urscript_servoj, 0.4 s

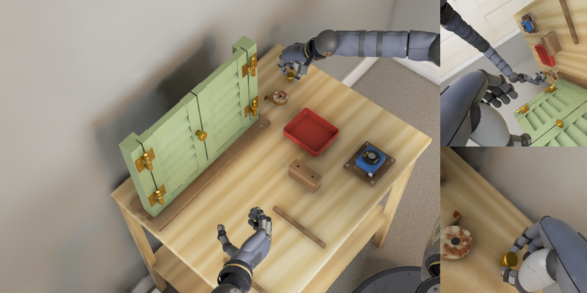R joints 64 53 -72 71 58 -49 32, 672 -405 27, 0 0 -100, 99 -13 0, 9, tips 15 31 124, 15 66 125, 6 44 72, -10 40 64, -21 39 57. L joints 73 79 -63 109 145 -55 -149, 506 228 310, 77 -58 -29, 64 74 22, 55, tips 15 -11 124, 21 -82 125, 4 -82 125, -13 -83 121, -28 -84 109. Torso joints 638. Base. Camera 202 681 1481, 31 -44 -84, -87 -49 -7
servoj([1.1206, 0.9182, -1.2617, 1.2325, 1.0068, -0.8530, 0.5639]) # right
rq_move(232) # right
set_thumb([0.015, 0.031, 0.124]) # right
set_index([0.015, 0.066, 0.125]) # right
set_middle([0.006, 0.044, 0.072]) # right
set_ring([-0.010, 0.040, 0.064]) # right
set_little([-0.021, 0.039, 0.057]) # right
servoj([1.2800, 1.3788, -1.1026, 1.9094, 2.5355, -0.9675, -2.6057]) # left
rq_move(108) # left
set_thumb([0.015, -0.011, 0.124]) # left
set_index([0.021, -0.082, 0.125]) # left
set_middle([0.004, -0.082, 0.125]) # left
set_ring([-0.013, -0.083, 0.121]) # left
set_little([-0.028, -0.084, 0.109]) # left
set_torso([0.638])
set_base([0.000, 0.000, 0.0000])

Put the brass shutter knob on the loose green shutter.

servoj([1.1868, 1.0092, -1.2214, 1.4313, 0.9897, -0.9950, 0.6150]) # right
rq_move(255) # right
set_thumb([0.016, 0.044, 0.120]) # right
set_index([0.017, 0.054, 0.121]) # right
set_middle([0.006, 0.044, 0.067]) # right
set_ring([-0.010, 0.040, 0.059]) # right
set_little([-0.020, 0.039, 0.054]) # right
set_index([0.021, -0.081, 0.125]) # left
set_little([-0.028, -0.085, 0.109]) # left
set_base([0.000, 0.000, -0.0001])
